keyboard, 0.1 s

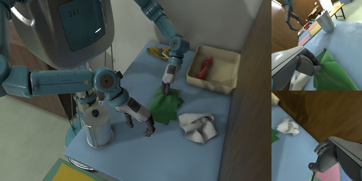R 10 590 424, 0 100 0, 91 0 -42, 41, tips 15 19 124, 21 75 125, 4 75 125. L 143 699 715, -1 100 -3, 35 3 94, 0, tips 15 -43 122, 19 -56 124, 5 -56 124. Base. Camera 1582, 0 70 72, 100 0 0

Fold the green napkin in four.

R> x1 L> f3 w1
